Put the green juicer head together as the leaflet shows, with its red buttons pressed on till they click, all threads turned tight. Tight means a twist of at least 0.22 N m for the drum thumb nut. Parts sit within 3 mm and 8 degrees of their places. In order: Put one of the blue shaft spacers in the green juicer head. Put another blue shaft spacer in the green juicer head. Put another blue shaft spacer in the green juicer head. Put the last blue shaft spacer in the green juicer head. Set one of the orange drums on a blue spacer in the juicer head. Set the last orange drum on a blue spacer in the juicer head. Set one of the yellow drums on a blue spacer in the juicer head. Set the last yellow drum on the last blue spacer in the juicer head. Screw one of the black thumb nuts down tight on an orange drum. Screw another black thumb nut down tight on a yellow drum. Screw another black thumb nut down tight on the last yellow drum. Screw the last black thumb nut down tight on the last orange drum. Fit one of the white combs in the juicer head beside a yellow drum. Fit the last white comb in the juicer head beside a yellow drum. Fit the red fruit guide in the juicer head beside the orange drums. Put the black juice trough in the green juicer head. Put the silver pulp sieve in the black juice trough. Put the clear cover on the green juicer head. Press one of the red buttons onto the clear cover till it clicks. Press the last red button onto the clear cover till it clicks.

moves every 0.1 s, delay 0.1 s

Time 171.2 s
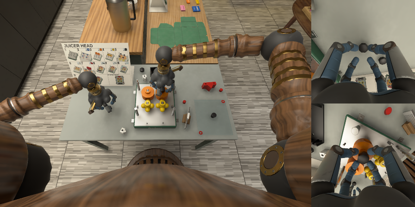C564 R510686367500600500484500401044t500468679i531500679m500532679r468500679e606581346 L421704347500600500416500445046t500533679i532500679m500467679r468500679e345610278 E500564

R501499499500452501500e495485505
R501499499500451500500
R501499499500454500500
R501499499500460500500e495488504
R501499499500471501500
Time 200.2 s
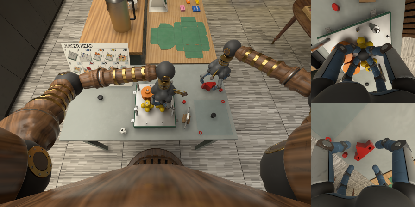C564 R597697391500600500490500599104t500438679i561500679m500562679r438500679e647602302 L510685344500600500547500412030t500525678i524500678m500476678r475501678e407623333 E500564

L499502499
hold
L501501499
L502500498
L502500498
L502499498
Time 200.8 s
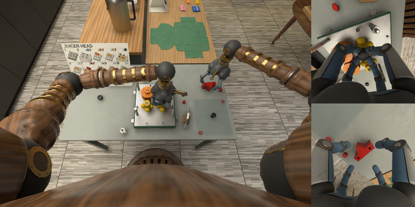C564 R597697391500600500490500599104t500438679i561500679m500562679r438500679e647602302 L510685344499600500547501412029t500524678i524500678m500475679r474500678e408623333 E500564

L500499497t499489494i486500493
L500500498
L500501498
L499502498
hold
L500502498
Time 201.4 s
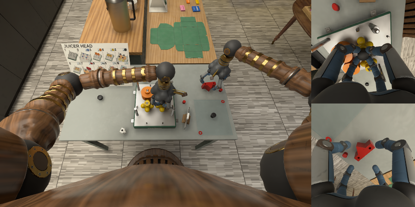C564 R597697391500600500490500599104t500438679i561500679m500562679r438500679e647602302 L510685344500600501547501412029t500524678i524500678m500475679r475500678e407624332 E500564

L501501496
L500500496
L499501498
hold
L499502498
hold
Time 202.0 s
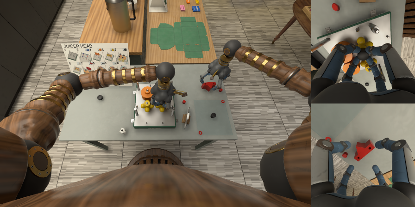C564 R597697391500600500490500599104t500438679i561500679m500562679r438500679e647602302 L510685344500600501547501412029t500524678i524500678m500475679r475500678e407624332 E500564

L499503499
L499502498
L498501497
hold
L499501498
hold
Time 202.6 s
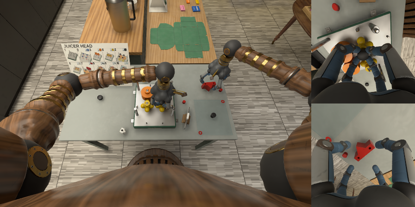C564 R597697391500600500490500599104t500438679i561500679m500562679r438500679e647602302 L510685344500600501547501412029t500524678i524500678m500475679r475500678e406624332 E500564

L499502498
hold
L498501497
L497500497
L499501498
Lt499490495i484501492
L500502498
